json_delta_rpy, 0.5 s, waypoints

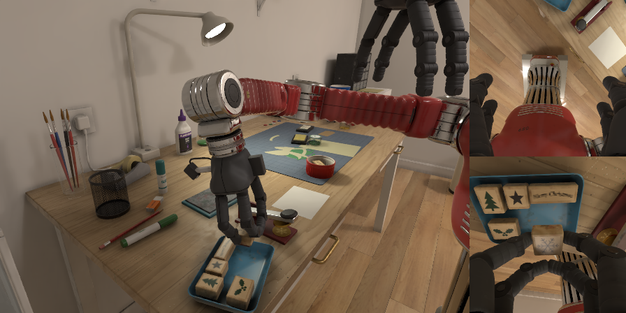R 599 -54 86, -24 10 -97, -43 -90 1, 29, tips 18 -22 146, 18 23 146, -18 5 140, -18 -5 140. L 399 -25 344, 0 0 -100, 0 -100 0, 126, tips 18 74 147, 18 -74 147, -18 -74 147, -18 74 147. Camera 667 347 384, -10 -93 -36, -99 11 -1

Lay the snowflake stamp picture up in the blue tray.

{"right": {"position": {"x": 0.1, "y": -0.1, "z": -18.2}, "rotation": {"roll": 0.0, "pitch": -0.3, "yaw": 0.0}, "grip": 0.11, "thumb": {"thumb_x": 0.0, "thumb_y": 35.3, "thumb_z": -18.7}, "index": {"index_x": 0.0, "index_y": -48.2, "index_z": -30.0}, "middle": {"middle_x": 0.0, "middle_y": -25.8, "middle_z": -16.8}, "ring": {"ring_x": 0.0, "ring_y": 25.8, "ring_z": -16.9}}, "left": {"position": {"x": -0.4, "y": -0.1, "z": 0.2}, "rotation": {"roll": 0.0, "pitch": -0.1, "yaw": 0.0}}}
